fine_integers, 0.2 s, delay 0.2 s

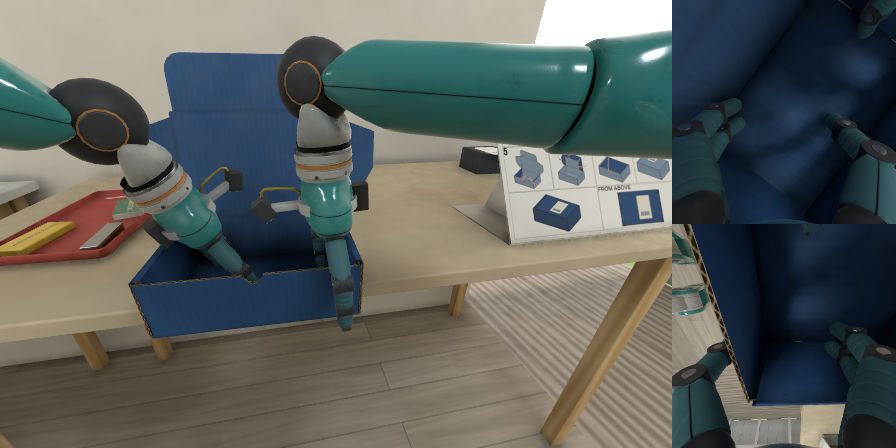R 481 -72 833, 0 -8 -100, 100 -1 0, 99, tips 0 -59 146, 12 58 147, -12 55 147. L 553 61 822, 27 -33 -90, -84 -54 -5, 91, tips 0 55 145, 12 -54 147, -12 -52 147. Base. Head -11 26. Camera 196 -17 1060, 88 -17 -44, -19 -98 0
48149,-7178,83258,21938,21693,-824,9879,0,-5950,14563,1152,5777,14692,-1151,5502,14739,55307,6050,82168,25477,-14139,6042,9054,0,5461,14517,1152,-5397,14655,-1151,-5208,14664,0,0,0,-1912,4541

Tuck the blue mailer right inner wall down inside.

48493,-7984,83381,22101,21285,-976,10073,0,-5951,14560,1151,5841,14671,-1152,5913,14651,55010,6856,80152,25562,-13998,5559,7517,0,4743,14560,1151,-5392,14660,-1152,-4774,14845,4,-13,-1,-1921,4540
